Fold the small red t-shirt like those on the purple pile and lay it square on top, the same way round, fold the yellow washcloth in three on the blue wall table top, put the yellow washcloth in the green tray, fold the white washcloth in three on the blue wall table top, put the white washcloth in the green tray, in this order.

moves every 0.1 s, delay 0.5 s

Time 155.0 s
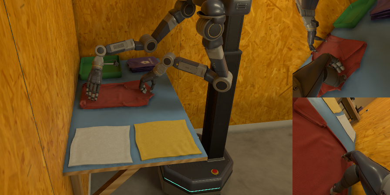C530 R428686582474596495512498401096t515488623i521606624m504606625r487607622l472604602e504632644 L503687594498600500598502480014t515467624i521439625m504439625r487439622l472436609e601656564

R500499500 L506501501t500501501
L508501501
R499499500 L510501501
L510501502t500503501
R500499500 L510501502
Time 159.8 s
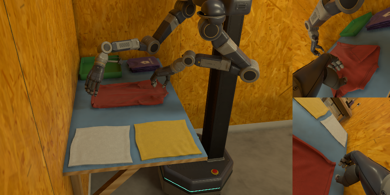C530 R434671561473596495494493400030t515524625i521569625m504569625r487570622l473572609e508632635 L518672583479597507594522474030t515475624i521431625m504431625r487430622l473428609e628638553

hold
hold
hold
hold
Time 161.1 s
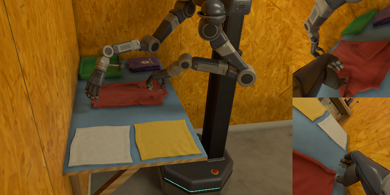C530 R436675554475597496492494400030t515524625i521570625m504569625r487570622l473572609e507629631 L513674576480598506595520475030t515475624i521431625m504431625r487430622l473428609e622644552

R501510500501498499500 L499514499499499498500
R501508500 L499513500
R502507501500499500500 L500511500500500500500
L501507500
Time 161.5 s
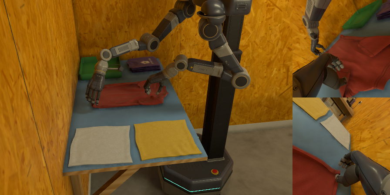C530 R437681554479598497496496400030t515524625i521570625m504569625r487570622l473572609e506625629 L510679574488599503597512480030t515475624i521431625m504431625r487430622l473428609e617648554

hold
hold
hold
hold
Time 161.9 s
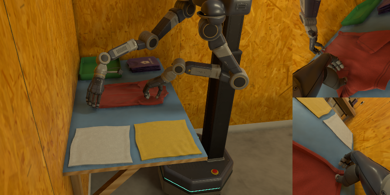C530 R437685553479598497498496400030t515524625i521570625m504569625r487570622l473572609e505622627 L510685573489599502597511480030t515475624i521431625m504431625r487430622l473428609e616648555

hold
R501500502
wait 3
Rt500505500i500495500m500495500r500494500l500495500 Lt500495500i500504500m500505500r500505500l500505500
hold
Rt500505500i500494500m500495500r500494500l500495500 Li500504500m500506500r500505500l500505500
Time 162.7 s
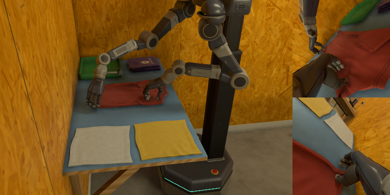C530 R437685554479598497498496400030t515524625i521570625m504569625r487570622l473572609e505622627 L510685573489599502597511480030t515475624i521431625m504431625r487430622l473428609e617648555

Rt500505500i500494500m500495500r500494500l500495500 Lt500496500i500504500m500506500r500505500l500505500
Rt500504500i500494500m500495500r500494500l500494500 Li500504500m500506500r500505500l500506500
Rt500505500i500494500m500495500r500494500l500494500 Lt500497500i500504500m500506499r500505500l500506500
Rt500505500i500494500m500495500r500494500l500494500 Lt500496500i500504500m500506499r500505500l500506500
Rt500505500i500494500m500495500r500494500l500494500 Li500504500m500505500r500505500l500506500
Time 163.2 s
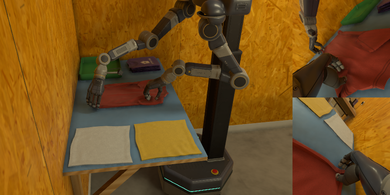C530 R437685554479598497498496400021t515529625i521564626m504564625r487564622l473567609e505622627 L510685573489599502597511480021t515471624i521435625m504436626r487435622l472433609e617648555

Rt500505500i500494500m500495500r500494500l500494500 Lt500496500i500505500m500504500r500505500l500506500
Rt500505500i500493499m500495500r500494500l500494500 Lt500496500i500505500m500505500r500505500l500506500
Rt500506500i500493498m500495500r500494499l500494500 Lt500496500i500505500m500505500r500506500l500506500
Rt500507500m500495500l501495500 Lt500495500i500505500m500505500r500506500l501505500
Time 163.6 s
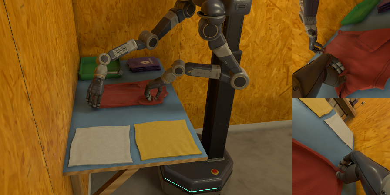C530 R437685554479598497498496400008t515535625i521557626m504558625r487557622l472560609e505622627 L510685573489599502597511480011t515467624i521440625m504443625r487442622l472440610e617648555

Rt500507499m500495500 Lt500494500i500506500m500505500r500505500
Rt501509497m500498499 Lt500493499i500507498
Rt502520492i499490496m501495497 Lt500494499i499504499
Rt504530485i498483492m501492495 Lt501481494i499509497m501507497
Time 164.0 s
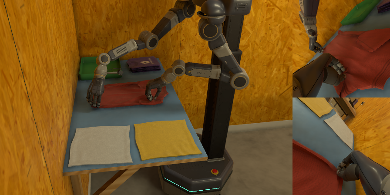C530 R437685554479598497498496400000t515539625i521550626m504552626r487549622l472552610e505622627 L510685573489599502597511480002t515464625i521445626m504449626r487448622l472448610e617648555

Rt505533483i497480491m501491495 Lt503469487i498515493m501510494
Lt504461482i498520491m501512493
Rt506529485
Lt504463482
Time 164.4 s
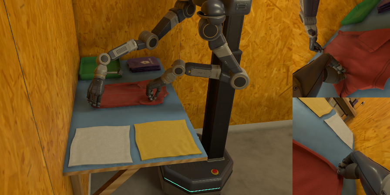C530 R437685554479598497498496400000t514544624i522550626m504549625r487547621l473549610e505622627 L510685573489599502597511480000t515465626i521449626m504450627r487453622l473451610e617648555

hold
Rt506529485
hold
hold
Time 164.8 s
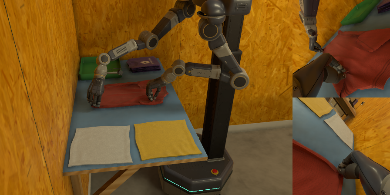C530 R437685554479598497498496400000t513547623i522549625m503549625r487547621l473549610e505622627 L510685573489599502597511480000t516463626i520448626m508450627r487453622l473451610e617648555

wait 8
R501497502 L501497502
R501495504 L500495504
R501493505 L500493505
R501492505 L501492505
R502492504 L501491505
R502493504 L500491505
R501493504 L501493505
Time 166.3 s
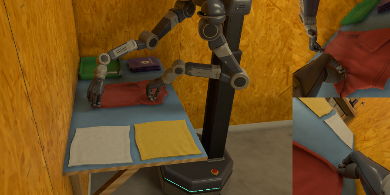C530 R437685554479598497498496400000t513548623i522549625m503549625r487547621l473549610e505623628 L510685573489599502597511480000t516463626i520448626m508450627r487453622l473451610e616648555

R500494504 L501495504
R501496503t502496501i499501500m501502500r500504500l500504500 L501496503
hold
Rt501496500i500500499m500501500
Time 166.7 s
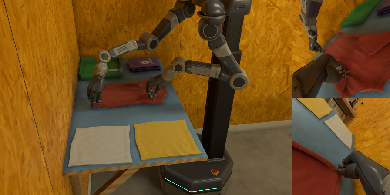C530 R437681556479598497498496400000t513548623i522549625m503549625r487547621l473549610e506626630 L510681576489599502597511480000t516463626i520448626m508450627r487453622l473451610e615649555

Rt501502499i500497499
hold
Rt501503499m500499500
Rt501501499
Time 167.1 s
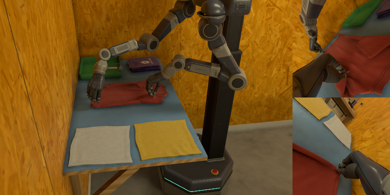C530 R437680557479598497498496400000t514545624i522552626m504550626r487549621l473551610e506626631 L510679577489599502597511480000t516463626i520448626m508450627r487453622l473451610e615649555

Ri500498499
Rt500501499
Rt500503499i500498499
hold
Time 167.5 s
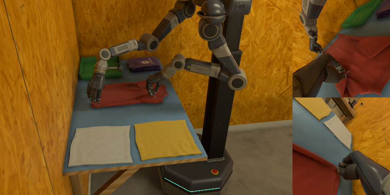C530 R437680557479598497498496400000t514544624i522552626m504550626r487551621l473553610e506626631 L510679577489599502597511480000t516463626i520448626m508450627r487453622l473451610e615649555

R501497503498500500500 L500496503
R500495505496499500500 L500491506500499499500
R500493508494498500500 L500487510
R500492510493498500500t500502499 L500486513499499499500
R499493513492499500500 L499487515499498499500
R499495513491499500500 L499490516500498499500
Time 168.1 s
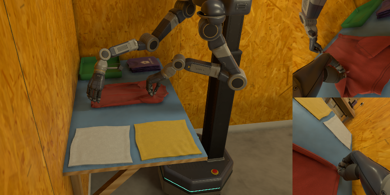C530 R437679557479598496498495400000t514544623i522552626m504550626r487551621l473553610e506627631 L510679577489599502597511480000t516463626i520448626m508450627r487453622l473451610e614649555

R499497514491498500500i500498500 L499494518500498499500
R499498514491498501500 L499498519500498499500
R499500514491498500500 L500500519500497499500
R500501514492498500500 L500500519
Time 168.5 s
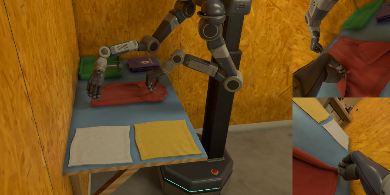C530 R436676560479597485500485401000t514544623i522552626m504550626r487551621l473553610e508632636 L509673582491600501598509482000t516463626i520448626m508450627r487453622l473451610e609652555

R500500513493499500500t500501500i499499500m500501500 L499499517500498500500
R500499511494499500500 L500499515500498500500
R499499507 L501499510
hold
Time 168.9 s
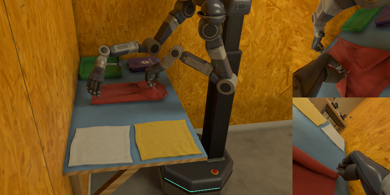C530 R435676566480594471503471404000t514544623i523551626m504550626r487551621l473553610e510636640 L509672590492600501599508486000t516463626i520448626m508450627r487453622l473451610e602655554

hold
Rm500499500 L501500500
hold
Rt500501499
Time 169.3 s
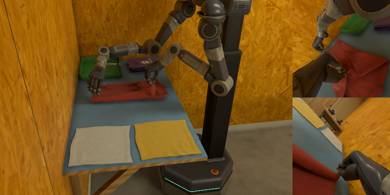C530 R435676570480591463505463407000t514543624i522551626m504550626r487551621l473553610e511639643 L508671596492600501599508489000t516463626i520448626m508450627r487453622l473451610e597657554

R502500499 L500501501
Rm500500499 L500501501500500499500
Rt501503499m500499499
R501499501 L501499500
hold
R503498502500501500500t500502499i501502500m501500500r500501500l499501500 L502498499
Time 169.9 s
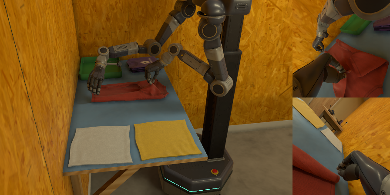C530 R435676570480591463505464407000t513543623i522551626m504550626r487551621l473553610e511638643 L508672596493600501599508488000t516463626i520448626m508450627r487453622l473451610e597657554

R510495507501504499500t500493501i502509502m500508501r500508501l499506500 L502496494500501501500
R517492512502507498500t500481501i502519501m499516501r500517501l500513501 L503493490500503502500
R523490515502510497500t500475501i502522501m500519502r500520501l500518500 L504491487500504502500
R526489517502511496500t500482500i500518499m501511499r500513499l501516499 L504489485500505502500
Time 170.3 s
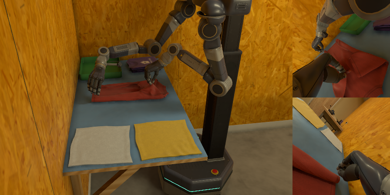C530 R435676570480591463505464407000t513543623i522551626m503550625r487551621l473553610e511639643 L508672596493600501599507488000t516463626i520448626m508450627r487453622l473451610e596657554

R528490519503512495500t501492500i498510499m501510499r500508499 L504489483500505502500
R530491520504514495500i498504499m500506499l500506499 L503490482501505503500
R533493521504515495500l500503500 L504493482501506503500
R536494522504515494500i499500499 L505495482500506503500
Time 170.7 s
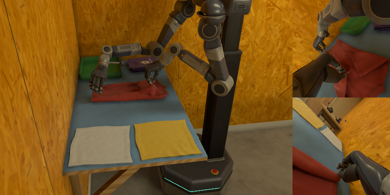C530 R440674574479592467496465406016t513531624i524562628m503561626r487563622l472562610e519647646 L509670593492600501599508485000t516463626i520448626m508450627r487453622l473451610e600656554

R538496523504515494500i499499500 L505497482501506503500
R539499523503515494500t501501500i499499500 L505499482501507503500
R541502522503514494500 L504499481501507503500
R543504520503514494500 L504499482501507503500
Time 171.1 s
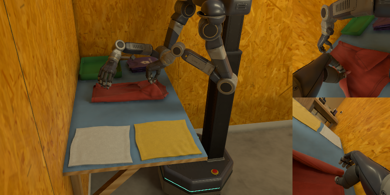C530 R454669584480595477472472408042t514518624i522576626m504574625r487575621l472577609e534655652 L510665584488599503596513476000t516463626i520448626m508450627r487453622l473451610e607653555

R544505517503514495500 L504500483502507503500
R544507515503513495500 L504500484502507503500
R543509514503512494500 L504500485501507503500
R542510512502512495500 L504500487501506503500
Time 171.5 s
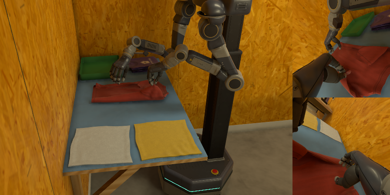C530 R470669593483597484452478415041t515519624i521575626m504574625r487575621l473577609e550660659 L512664577484599506593517468000t516463626i520448626m508450627r487453622l473451610e614650557

R539510510502511496500 L504500488501505503500
R536511509502510496500 L503499489501505503500
R532510508502508496500 L503500491501505502500
R525508506501506497500 L502500493501504501500
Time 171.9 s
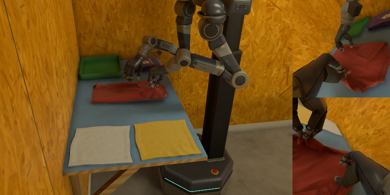C530 R489671601488599491433486427041t515519624i521575626m504574625r487575621l473577609e566660669 L513664570480598510588522459000t516462626i520448626m508450627r487453622l473451610e615649559

R514505503501503498500
hold
hold
R500500500500500500500
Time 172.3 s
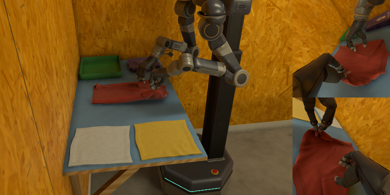C530 R506676606494600496421492439041t515519624i521575626m504574625r487575621l473577609e577657679 L514664564477596514583527452000t517462626i520448626m508450627r487453622l473451610e615649560

hold
hold
hold
hold
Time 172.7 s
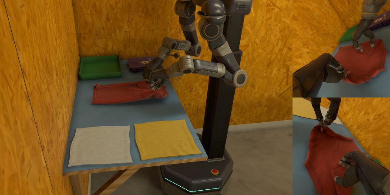C530 R511678607496600497419495442041t515519624i521575626m504574625r487575621l473577609e579656681 L514664563477596515582528450000t517462626i520448626m508450627r487453622l473451610e614650560

R499500500
L500499500
hold
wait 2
R502504501
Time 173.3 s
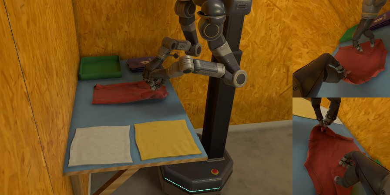C530 R511678607496600497419495442041t515519624i521575626m504574625r487575621l473577609e579656681 L514664563477596515582527450000t517462626i520448626m508450627r487453622l473451610e614650560

R502508502
R502511502501500499500
R502513502
R502512501
R502509501
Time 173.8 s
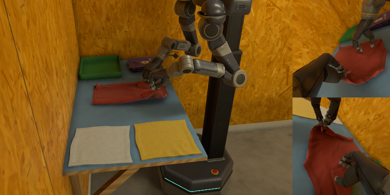C530 R510678607496600497419495442041t515519624i521575626m504574625r487575621l473577609e580656681 L514664563477596515582527450000t517462626i520448626m508450627r487453622l473451610e614650560

R502505501
hold
R501500500500500499500
hold
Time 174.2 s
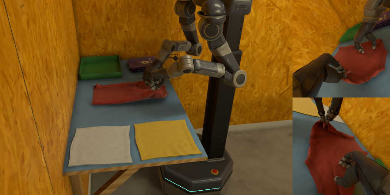C530 R511683607497600498419496442041t515519624i521575626m504574625r487575621l473577609e581655683 L514664563477596515582527450000t517462626i520448626m508450627r487453622l473451610e614650560

hold
Rt500504500i500494500m500496500r500496500l500496500
Rt500505500m500495500r500495500l500495500
Rt500505500i500493500m500495500r500495500l500495500
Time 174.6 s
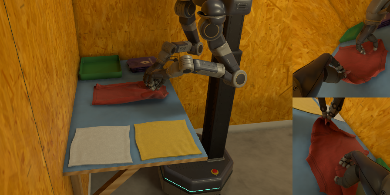C530 R512685608497600498419496442041t515519624i521575626m504574625r487575621l473577609e582654683 L514664563477596515582527450000t517462626i520448626m508450627r487453622l473451610e614650560

Rt500504500i500493500m500495500r500495500l500495500
Rt500504500i500493500m500495500r500495500l500495500
Rt500504500i500493500m500495500r500495500l500495500
Rt500504500i500493500m500495500r500495500l500495500
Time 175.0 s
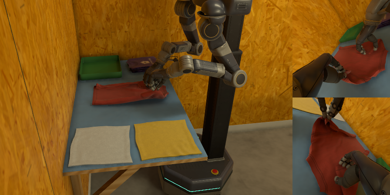C530 R512685608498600498419497442036t515521624i521571626m504572625r487572621l473575609e582655683 L514664563477596515582527450000t517462626i520448626m508450627r487453622l473451610e614650560

Rt500505500i500493500m500495500r500495500l500495500
Rt500505500i500493499m500495500r500495500l500495500
Rt500505500i500492499m500494500r500495500l500495500
Rt500505500i500494499m500494500r500495500l500495500
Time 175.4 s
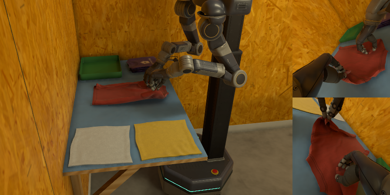C530 R512685607498600498419497442023t515526624i521563626m504566625r487566621l472568609e582655683 L514664563477596515582527450000t517462626i520448626m508450627r487453622l473451610e614650560

Rt500505500i500494499m500494500r500495500l500495500
Rt500505500m500494500r500495500l500495500
Rt500506500m500494500r500495500l500495500
Rt500507499m500494499r500495500l500494500
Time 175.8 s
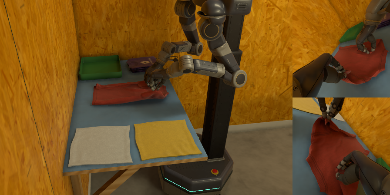C530 R512685607498600498419497442010t515532624i521554626m504559626r487560621l472562609e582655683 L514664563477596515582527450000t517462626i520448626m508450627r487453622l473451610e614650560

Rt500508499m500495499r500495500l501494500
Rt500511497i499494498m500497498
Rt502524491i499487495m501494496
Rt504534483i498481491m501490494
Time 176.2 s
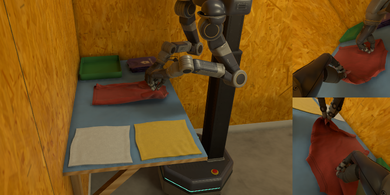C530 R512685607498600498419497442000t515536625i521550625m504551626r487552622l472555609e582655683 L514664563477596515582527450000t517462626i520448626m508450627r487453622l473451610e614650560

Rt504535482i497481491m501490495
hold
Rt505528485
hold
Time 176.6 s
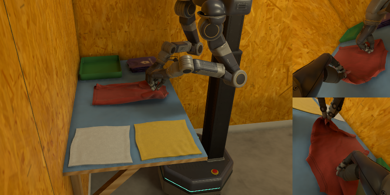C530 R512685607498600498419497442000t515537626i521550625m503549626r487548622l473549609e582655683 L514664563477596515582527450000t517462626i520448626m508450627r487453622l473451610e614650560

Rt506529485
hold
hold
hold
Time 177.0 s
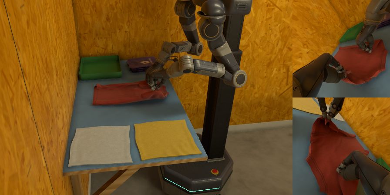C530 R512685607498600498419497442000t513545623i521545624m501550626r487548622l473549609e582655683 L514664563477596515582527450000t517462626i520448626m508450627r487453622l473451610e614650560

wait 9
R499496499
R499493497
R499491496
R499491496
R499491496
R499492497
R499496498
hold
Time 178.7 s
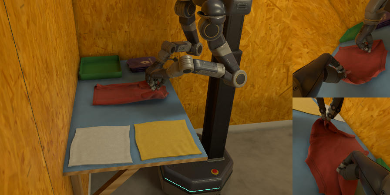C530 R511683606498600498419497442000t513545623i521545624m501550626r487548622l473549609e580655681 L514664563477596515582527450000t517462626i520448626m508450627r487453622l473451610e614650560

hold
hold
R500493499
R499486498500501500500
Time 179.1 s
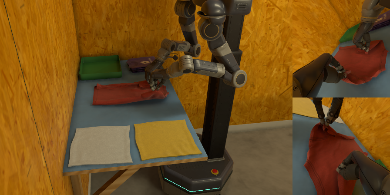C530 R511680605497600498419497442000t513545623i521545624m501550626r487548622l473549609e577657680 L514664563477596515582527450000t517462626i520448626m508450627r487453622l473451610e614650560

R498483495500502500500
R497484493
R496487491500502500500
R497491489500502500500
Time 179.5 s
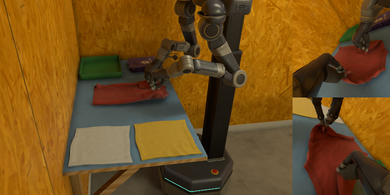C530 R510679605498600498419497442000t513545623i521545624m501550626r487548622l473549609e577657679 L514664563477596515582527450000t517462626i520448626m508450627r487453622l473451610e614650560

R497497486500503500500
R497502483500504500500
R498504481500503501500
R499506483500503501500
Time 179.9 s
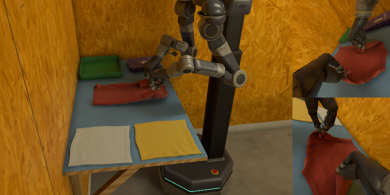C530 R509672602498600498417497444000t513545623i521545624m501550626r487548622l473549609e570659674 L514664563477596515582527450000t517462626i520448626m508450627r487453622l473451610e614650560

R500509486500503500500
R500511489
R500511492500502500500
R500510495
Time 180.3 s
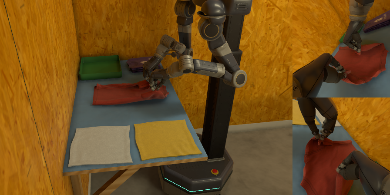C530 R507672594497600498414496448000t513545623i521545624m501550626r487548622l473549609e563660669 L514664563477596515582527450000t517462626i520448626m508450627r487453622l473451610e614650560

R501506498
hold
hold
hold
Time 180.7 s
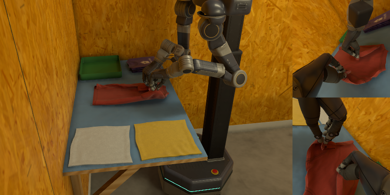C530 R507677589497600499413497452000t513545623i521545624m501550626r487548622l473549609e560660667 L514664563477596515582527450000t517462626i520448626m508450627r487453622l473451610e614650560

R502502496499503500500
R503505492499505500500
R503507491500506500500
R503508493501507500500
R502508495500507501500
